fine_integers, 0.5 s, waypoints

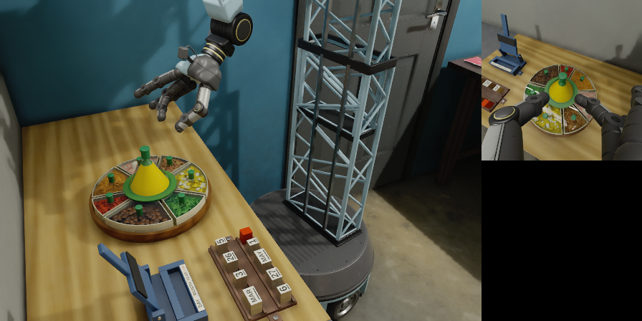R 593 75 1037, 74 13 -66, 19 -98 1, 47, tips 0 -35 176, 30 122 159, 0 35 178, -30 121 160. Camera 983 915 1525, -48 -68 -56, -82 58 0
59315,7487,103672,-27937,-2681,-12580,4664,0,-3536,17594,3034,12225,15896,0,3459,17795,-3034,12074,16049

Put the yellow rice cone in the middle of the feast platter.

54869,6602,105308,-27907,-2679,-12606,4840,0,-3702,17592,3034,12535,15627,0,3470,17788,-3034,12460,15747
